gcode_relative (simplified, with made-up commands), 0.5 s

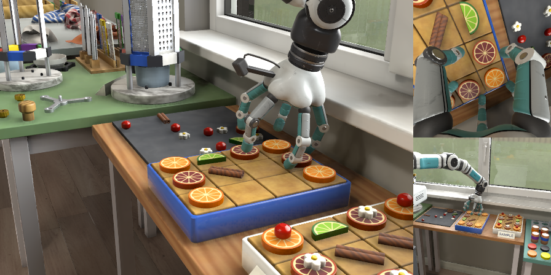R 665 -215 79, -17 28 -95, 96 27 -10, 109, tips 0 -63 146, 60 -19 147, 37 50 147, -37 51 147, -60 -20 147. Base. Camera 212 -940 400, 38 85 -35, 91 -41 -1

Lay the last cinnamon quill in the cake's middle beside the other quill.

G91 G1 X-3.7 Y12.6 Z17.6 A0.0 B0.1 C1.5 S109.6
